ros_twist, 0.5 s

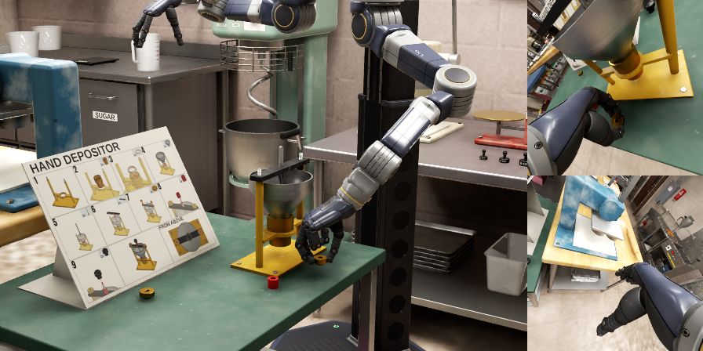R 483 -238 1197, 0 0 -100, 100 0 0, 96, tips 15 -12 123, 21 106 124, 4 106 125, -13 107 122, -28 104 102. L 413 517 818, 0 0 -100, -89 45 0, 23, tips 14 -28 124, 24 -66 125, 7 -66 125, -10 -42 56, -22 -41 51. Base. Camera 1233 1873 1419, -44 -86 -26, -89 45 0

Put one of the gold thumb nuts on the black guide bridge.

right_twist: {linear: {x: 0.000, y: 0.000, z: 0.000}, angular: {x: 0.00, y: 0.00, z: 0.00}}
right_gripper: {position: 0.096}
right_thumb: {thumb_x: 0.000, thumb_y: 0.000, thumb_z: 0.000}
right_index: {index_x: 0.000, index_y: 0.000, index_z: 0.000}
right_middle: {middle_x: 0.000, middle_y: 0.000, middle_z: 0.000}
right_ring: {ring_x: 0.000, ring_y: 0.000, ring_z: 0.000}
right_little: {little_x: 0.000, little_y: 0.000, little_z: 0.000}
left_twist: {linear: {x: -0.039, y: 0.028, z: 0.162}, angular: {x: 0.00, y: 0.00, z: 0.48}}
left_gripper: {position: 0.008}
left_thumb: {thumb_x: 0.000, thumb_y: 0.000, thumb_z: 0.000}
left_index: {index_x: 0.000, index_y: 0.000, index_z: 0.000}
left_middle: {middle_x: 0.000, middle_y: 0.000, middle_z: 0.000}
left_ring: {ring_x: 0.000, ring_y: 0.000, ring_z: 0.000}
left_little: {little_x: 0.000, little_y: 0.000, little_z: 0.000}
cmd_vel: {linear: {x: 0.000, y: 0.000}, angular: {z: 0.000}}
